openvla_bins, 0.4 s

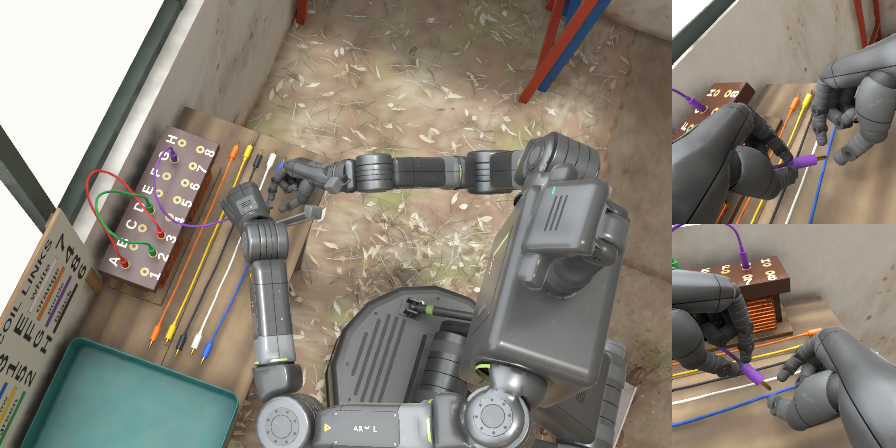R -116 -46 1550, -58 63 51, -65 -74 17, 7, tips 15 31 124, 15 63 126, 7 43 74, -10 41 65, -21 39 59. L -160 -28 1515, -4 20 98, 43 89 -16, 0, tips 15 -37 124, 16 -55 125, 7 -44 67, -10 -42 60, -21 -40 54. Base. Camera 1509, 10 -34 -94

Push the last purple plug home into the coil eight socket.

130 106 132 153 110 84 20 128 128 128 128 128 128 128 128 128 128 128 129 128 128 128 143 85 113 116 91 172 0 128 129 129 128 127 129 128 128 128 128 128 128 128 128 128 128 128 128
